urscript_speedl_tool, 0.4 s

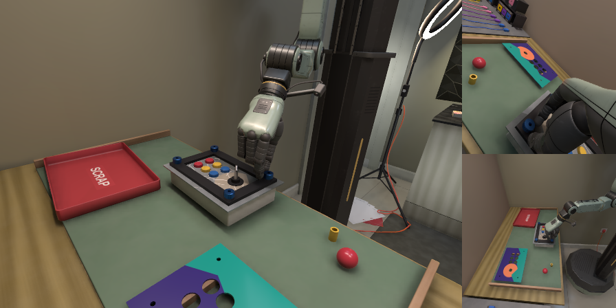R 79 273 529, 0 100 0, -50 0 -87, 4, tips 19 39 148, 21 74 150, 9 51 82, -13 49 75. Base. Camera 1166, 1 41 91, 100 -3 0

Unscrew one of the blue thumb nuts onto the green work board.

speedl(in_tool([0.015, 0.000, -0.001, 0.01, 0.01, 0.00]), a=5)
rq_move(216)
set_thumb([0.000, 0.000, 0.000])
set_index([0.000, 0.002, 0.000])
set_middle([-0.001, 0.000, 0.008])
set_ring([0.000, -0.002, 0.005])
set_base([0.000, 0.000, 0.000])
